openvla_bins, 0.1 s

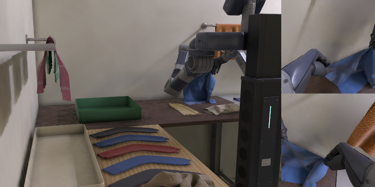R 492 -147 2160, -35 90 27, -25 -37 89, 0, tips 14 41 124, 19 51 126, 4 43 124, -13 47 122, -27 49 109. L 308 -136 2111, 25 87 42, 26 36 -90, 0, tips 15 -38 125, 21 -52 126, 4 -51 126, -12 -47 122, -28 -49 110. Base. Camera 468, 0 -98 -19

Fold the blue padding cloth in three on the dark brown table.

128 129 128 128 128 128 0 128 128 128 128 128 128 128 128 128 128 128 128 128 128 128 127 129 129 128 128 128 0 128 128 128 128 128 128 128 128 128 128 128 128 128 128 128 128 128 128
